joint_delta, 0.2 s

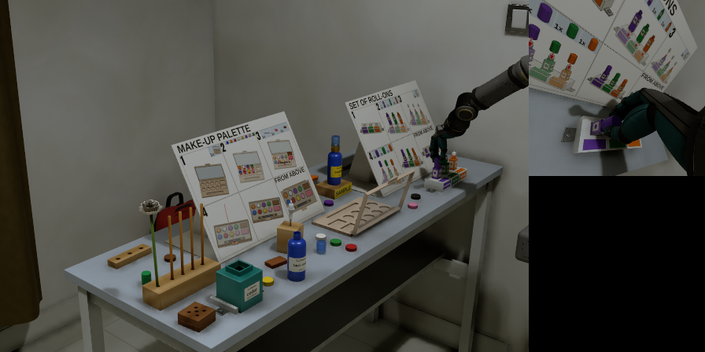R joints -15 17 -19 112 -31 24 57, 524 -53 88, -1 2 -100, 84 -54 -2, 13, tips 12 26 104, 18 52 105, 3 52 105. Torso joints 438. Base. Camera -367 1739 739, 62 -70 -34, -75 -67 0

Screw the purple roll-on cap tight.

R375603415378497743840487t503518494i499490496m500493497 B500500500
